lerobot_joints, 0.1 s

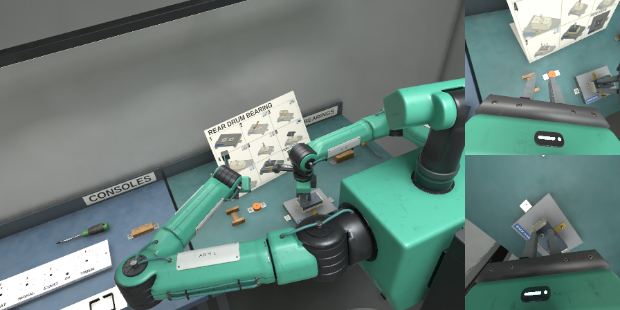R joints 74 10 -90 103 -106 90 32, 451 74 67, -1 1 -100, 88 -48 -1, 22. L joints 78 75 -87 130 -116 53 34, 529 287 165, 51 -29 -81, -46 -89 2, 27. Torso joints 681. Base. Camera -304 523 1074, 73 -21 -66, -37 -92 -12
{"right_j1.pos": 73.6, "right_j2.pos": 9.9, "right_j3.pos": -90.3, "right_j4.pos": 103.2, "right_j5.pos": -106.0, "right_j6.pos": 90.1, "right_j7.pos": 32.1, "right_grip.pos": 20, "left_j1.pos": 78.4, "left_j2.pos": 75.4, "left_j3.pos": -87.2, "left_j4.pos": 129.6, "left_j5.pos": -116.1, "left_j6.pos": 53.4, "left_j7.pos": 33.9, "left_grip.pos": 24, "t1.pos": 681.0, "forward.pos": 0.0, "left.pos": 0.0, "turn_left.pos": 0.0}

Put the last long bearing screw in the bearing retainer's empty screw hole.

{"right_j1.pos": 74.0, "right_j2.pos": 9.9, "right_j3.pos": -90.0, "right_j4.pos": 103.4, "right_j5.pos": -105.5, "right_j6.pos": 90.5, "right_j7.pos": 32.2, "right_grip.pos": 20, "left_j1.pos": 78.3, "left_j2.pos": 75.4, "left_j3.pos": -87.2, "left_j4.pos": 129.6, "left_j5.pos": -116.1, "left_j6.pos": 53.4, "left_j7.pos": 33.9, "left_grip.pos": 24, "t1.pos": 681.1, "forward.pos": -0.1, "left.pos": 0.0, "turn_left.pos": 0.0}
